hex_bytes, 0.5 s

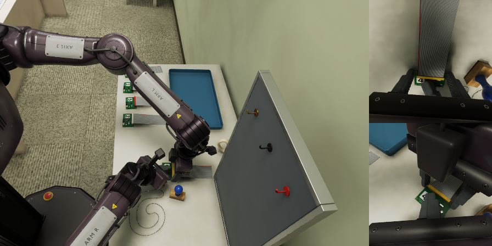R 19 810 433, 50 69 52, 72 0 -69, 0. L 46 811 431, -24 97 -1, 4 0 -100, 66. Base. Camera 1608, 8 78 62, 99 -10 0

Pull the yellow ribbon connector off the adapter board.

801803808800800800FF07F57FD7EB7F87FF803981800800800
